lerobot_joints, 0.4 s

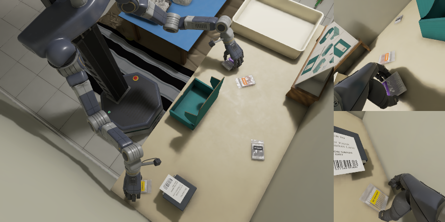R joints 33 49 -24 67 -12 -90 38, 579 -483 65, -11 -8 -99, 55 -83 0, 76, tips 15 1 124, 21 92 126, 4 92 125, -13 93 122, -27 92 108. L joints 41 46 -30 65 40 -72 -29, 614 351 25, 0 0 -100, -96 27 0, 52, tips 15 -12 124, 21 -79 125, 4 -80 125, -12 -80 121, -28 -75 109. Torso joints 533. Base. Camera 795 -418 1194, -26 26 -93, 83 56 -7
{"right_j1.pos": 32.8, "right_j2.pos": 49.2, "right_j3.pos": -23.9, "right_j4.pos": 67.4, "right_j5.pos": -12.4, "right_j6.pos": -89.9, "right_j7.pos": 38.3, "right_grip.pos": 79, "right_thumb_x.pos": 14.6, "right_thumb_y.pos": 1.4, "right_thumb_z.pos": 124.4, "right_index_x.pos": 21.1, "right_index_y.pos": 92.5, "right_index_z.pos": 125.8, "right_middle_x.pos": 3.9, "right_middle_y.pos": 92.1, "right_middle_z.pos": 125.4, "right_ring_x.pos": -12.6, "right_ring_y.pos": 92.9, "right_ring_z.pos": 121.9, "right_little_x.pos": -27.2, "right_little_y.pos": 91.8, "right_little_z.pos": 108.2, "left_j1.pos": 41.1, "left_j2.pos": 45.8, "left_j3.pos": -30.2, "left_j4.pos": 64.7, "left_j5.pos": 40.0, "left_j6.pos": -72.4, "left_j7.pos": -29.0, "left_grip.pos": 54, "left_thumb_x.pos": 15.3, "left_thumb_y.pos": -12.1, "left_thumb_z.pos": 124.2, "left_index_x.pos": 21.1, "left_index_y.pos": -79.2, "left_index_z.pos": 125.2, "left_middle_x.pos": 3.9, "left_middle_y.pos": -79.5, "left_middle_z.pos": 125.4, "left_ring_x.pos": -12.4, "left_ring_y.pos": -79.9, "left_ring_z.pos": 121.3, "left_little_x.pos": -27.8, "left_little_y.pos": -75.0, "left_little_z.pos": 108.9, "t1.pos": 532.5, "forward.pos": 0.0, "left.pos": 0.0, "turn_left.pos": 0.0}

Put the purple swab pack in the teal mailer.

{"right_j1.pos": 32.9, "right_j2.pos": 49.1, "right_j3.pos": -23.9, "right_j4.pos": 67.4, "right_j5.pos": -12.4, "right_j6.pos": -89.9, "right_j7.pos": 38.3, "right_grip.pos": 79, "right_thumb_x.pos": 14.6, "right_thumb_y.pos": 1.4, "right_thumb_z.pos": 124.4, "right_index_x.pos": 21.1, "right_index_y.pos": 92.7, "right_index_z.pos": 125.8, "right_middle_x.pos": 3.9, "right_middle_y.pos": 92.2, "right_middle_z.pos": 125.3, "right_ring_x.pos": -12.5, "right_ring_y.pos": 93.1, "right_ring_z.pos": 121.9, "right_little_x.pos": -27.6, "right_little_y.pos": 94.1, "right_little_z.pos": 107.3, "left_j1.pos": 42.1, "left_j2.pos": 44.1, "left_j3.pos": -28.9, "left_j4.pos": 78.8, "left_j5.pos": 41.8, "left_j6.pos": -78.4, "left_j7.pos": -18.1, "left_grip.pos": 39, "left_thumb_x.pos": 15.3, "left_thumb_y.pos": -27.0, "left_thumb_z.pos": 122.4, "left_index_x.pos": 21.0, "left_index_y.pos": -70.0, "left_index_z.pos": 124.2, "left_middle_x.pos": 4.0, "left_middle_y.pos": -74.6, "left_middle_z.pos": 124.8, "left_ring_x.pos": -12.4, "left_ring_y.pos": -78.3, "left_ring_z.pos": 121.0, "left_little_x.pos": -27.9, "left_little_y.pos": -74.9, "left_little_z.pos": 108.9, "t1.pos": 532.7, "forward.pos": -0.1, "left.pos": -0.1, "turn_left.pos": 0.0}
